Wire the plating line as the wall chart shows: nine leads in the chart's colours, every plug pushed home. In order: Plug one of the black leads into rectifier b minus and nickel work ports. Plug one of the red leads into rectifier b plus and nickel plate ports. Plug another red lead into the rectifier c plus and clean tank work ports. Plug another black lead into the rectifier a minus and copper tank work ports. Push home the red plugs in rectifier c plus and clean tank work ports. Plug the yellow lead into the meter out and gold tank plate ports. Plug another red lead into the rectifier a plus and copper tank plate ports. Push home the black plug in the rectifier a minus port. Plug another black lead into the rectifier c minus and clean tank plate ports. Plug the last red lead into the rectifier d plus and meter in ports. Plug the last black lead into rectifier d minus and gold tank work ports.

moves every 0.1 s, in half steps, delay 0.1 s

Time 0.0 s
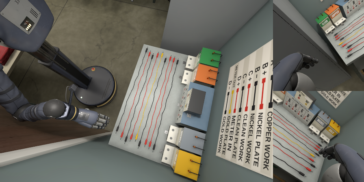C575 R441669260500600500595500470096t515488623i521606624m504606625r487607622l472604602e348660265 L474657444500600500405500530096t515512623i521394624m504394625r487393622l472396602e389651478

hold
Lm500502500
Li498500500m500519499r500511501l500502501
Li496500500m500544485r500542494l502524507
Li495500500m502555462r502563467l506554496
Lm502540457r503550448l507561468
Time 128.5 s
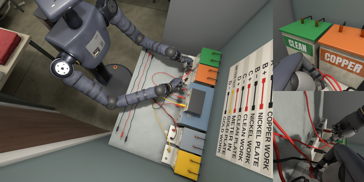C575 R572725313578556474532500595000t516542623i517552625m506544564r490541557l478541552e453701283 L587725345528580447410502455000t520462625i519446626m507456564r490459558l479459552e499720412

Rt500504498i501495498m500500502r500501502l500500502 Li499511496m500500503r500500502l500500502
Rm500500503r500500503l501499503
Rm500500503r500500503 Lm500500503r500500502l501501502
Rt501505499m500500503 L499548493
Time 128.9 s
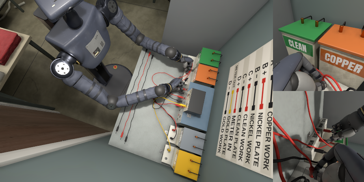C575 R572726313578556474532500595000t515542623i517552625m506544567r490541560l479540555e453701283 L587725345528580447410502455000t519464625i517448626m507456568r490459560l479460554e499720412

R506514496r500500502l500500501 L499540493
R502514496t501504499i501496498l500500501 L500528491t497491497i500507497m500500501r500500501l500500501
R500514496t501499500i500501500m500500503r500500502l500500502 L500514491t497498498i499499499m500500503r500500502l500500502
R496512498t501492500i499507500m500499504r500498503l500499503 L499506493t497505499i498489500m500500504l500500503
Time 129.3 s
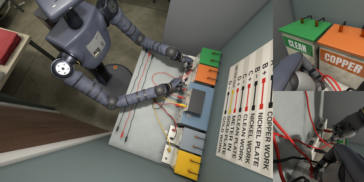C575 R572726313578556474532500595000t514542623i516554625m506544570r490541562l479540556e452701283 L587724345527581448410501455000t517464625i516447626m507456570r490459562l479460556e499719411

R489504500t501490501i499508500r500498503 L498502495t498507500i499487500m500500504r500500502
R480492500t502490501i499508500m500500502r500499503l500499502 L500502496t498508500i499487498r500500502l500500502
R473476501i499506501m500501502l500500502 L501498498t499504500i499490498r500500502
R470472493505500498500t500498500i500502500 Li500497500l500500501
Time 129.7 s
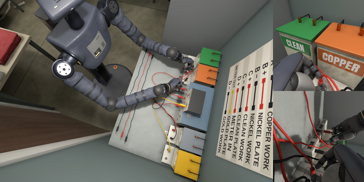C575 R568724313578557474532500595007t515531624i515562625m507544574r490540566l478539559e449703280 L587724344525582448410500456012t515472624i515434624m507456574r490459564l478461559e500719410

R471480481513500495500 Li499501501r500501501
R476496470518500493500t500501500i500499500 Li500502501r500501501
R483512469518500493500
R492520479513500495500
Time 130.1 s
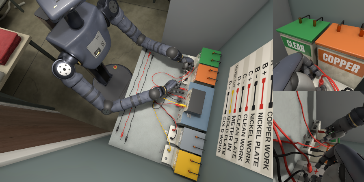C575 R563722308580556481532487594007t515531624i515563625m507544575r490540566l478539560e442705275 L587724344525582448410500456012t515472624i515434625m507456574r490460566l478461559e500719410

R499530493507500499500
R504528502
R505520502
hold
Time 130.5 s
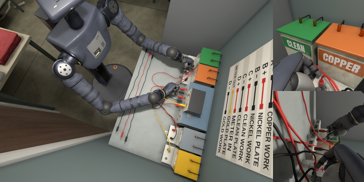C575 R563728307581556482531484594007t515532624i515562625m507544575r490540566l478539560e442706276 L587724344525582448410500456012t515472624i515434625m507456574r490460566l478461559e500719410

hold
R499500502
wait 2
R505500498t500504500i501495500
R508502497
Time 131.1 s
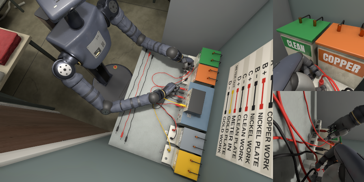C575 R564728307581556482531484594007t515532624i515562625m507544575r490540566l478539560e442706277 L587724344525582448410500456012t515472624i515434625m507456574r490460566l478461559e500719410

R508502497t500504500i501495500
R505500498t499504500i500495500
R503498499t499504500i500495500
Rt500502500i501494500
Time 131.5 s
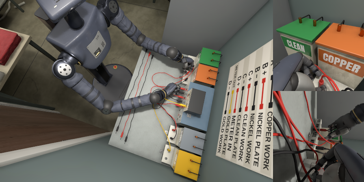C575 R565728307581556482531484594000t515536624i516556626m507544575r490540566l478539560e443706277 L587724344525582448410500456012t515472624i515434625m507456574r490460566l478461559e500719410

Rt501505498i501494498m500500499l501500499
R503500497t501513495i502486494m500500497r500501498l501500497
R511500496t502524491i504477489r500500497
R518500495t502524491i504476489m500500497l501500497
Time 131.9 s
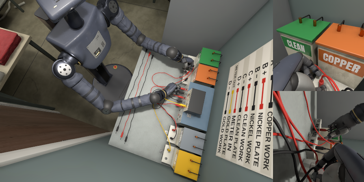C575 R565728307581557483531484594000t515537624i516554626m507544573r491540565l479539558e444706277 L587724344525582448410500456012t515472624i515434625m507456574r490460566l478461559e500719410

R522498490m500500497r500500497l500500497
R525498489m500500497r500500497
Ri503477489m500500497l500500498
Rm500500497r499500497l500501498
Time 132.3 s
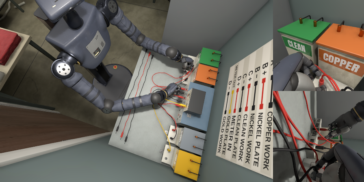C575 R566728307580557483531484594000t518538624i518553626m507544569r491540561l479539555e445705278 L586723344526582448410500456012t515472624i515434625m507456574r490460566l478461559e500719410

hold
Rt500524490m500500497r500501497l500501498
hold
Rm500500497l500501498
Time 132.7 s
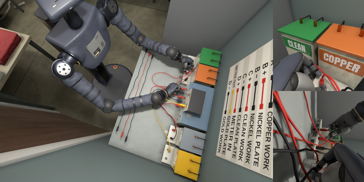C575 R567729307580558483531485594000t520540624i517548624m507544565r490540558l479540552e446705279 L586724344525582448410500456012t515472624i515434625m507456574r490460566l478461559e500719410

Ri503483492m500501498r499501499
R515490487l500501499
R512490488
R507490490t496518493i502486493m500500501l500500501
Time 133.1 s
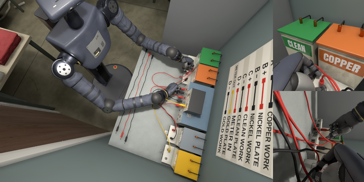C575 R567729307580557483531484594000t521540624i518548624m507545563r490541557l478542551e445705279 L587724344525582448410500456012t515472624i515434625m507456574r490460566l478461559e500719410

R500488491t495505497i500499498m500499505r500500504l500500503
R490480493t494492500i498512501m500500506r500499504l500499505
R481470498t494488501i497515501m500498508r500499508l501498504
R468454503t495487501i497514500m500499507l501499503 L497496501
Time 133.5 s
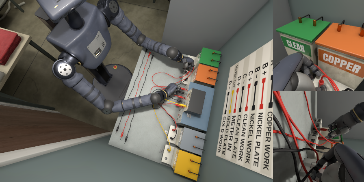C575 R565726307581556482531484594003t516534624i516559625m507544570r490540562l478540555e443705276 L587724344525582448410500456012t515472624i515434625m507456574r490460566l478461559e500719410

R453454508t498493500i498508500m500499504l500500502 L496492505
R442450514t499498500i499502500m500500502r500500502l500500502 L493484510
R432450521t500501500i500499500 L491474516
R419452526 L489462521
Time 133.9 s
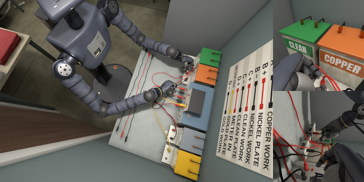C575 R553715309581556482531484594012t514528624i515566625m507543574r490540566l478540558e435707271 L586721346525582448410500456012t515472624i515434625m507456574r490460566l478461559e500719411

R410450531l501500501 L486454527e512494518
R412456527500502500500 L485454529503502499500
R420460519500504500500 L484460526504502500500
R436468502499508502500l500499501e464514497 L480472520510504502500
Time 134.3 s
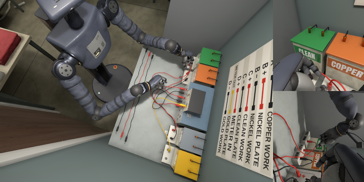C575 R534705315581556481533484593011t515529624i515566625m507543574r490540566l479540559e424710267 L582712352525582449410501456012t515472624i515434625m507456574r490460566l478461559e502718415

R452476481498516504500 L474484515519506502500
R468486462500522504500 L469496511525510502500
R481492448501526503500 L466506509530512502500
R485496439498528504500 L466508509532512501500
